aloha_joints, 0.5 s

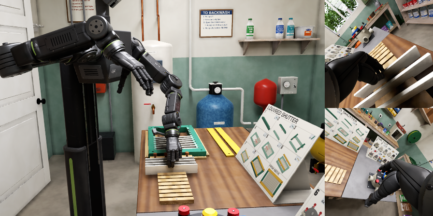R joints 121 105 -105 123 -101 71 -161, 401 -440 413, 0 0 -100, 100 0 0, 81, tips 13 -10 103, 18 89 104, 3 90 105, -11 90 102, -24 88 86. L joints 49 11 -99 78 34 -25 23, 411 -131 49, 5 -12 -99, -38 92 -13, 0, tips 13 -32 103, 20 -44 105, 6 -44 105, -8 -34 52, -18 -34 47. Torso joints 902. Base. Camera 747 -1185 539, -32 92 -21, 94 33 -2
[0.849, 0.189, -1.721, 1.357, 0.592, -0.437, 0.398, 0.00, 0.013, -0.032, 0.103, 0.020, -0.044, 0.105, 0.006, -0.044, 0.105, -0.008, -0.034, 0.052, -0.018, -0.034, 0.047, 2.112, 1.837, -1.840, 2.145, -1.756, 1.248, -2.807, 1.00, 0.013, -0.010, 0.103, 0.018, 0.089, 0.104, 0.003, 0.090, 0.105, -0.011, 0.090, 0.102, -0.024, 0.088, 0.086, 0.902, 0.000, 0.000, 0.000]

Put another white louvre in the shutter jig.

[1.013, 0.368, -1.739, 1.726, 0.706, -0.714, 0.452, 0.00, 0.019, -0.069, 0.079, 0.015, -0.025, 0.094, 0.003, -0.027, 0.093, -0.008, -0.034, 0.049, -0.018, -0.034, 0.044, 2.113, 1.837, -1.839, 2.147, -1.756, 1.250, -2.806, 1.00, 0.013, -0.010, 0.103, 0.018, 0.089, 0.104, 0.003, 0.090, 0.105, -0.011, 0.090, 0.102, -0.024, 0.088, 0.086, 0.901, 0.000, 0.000, 0.000]
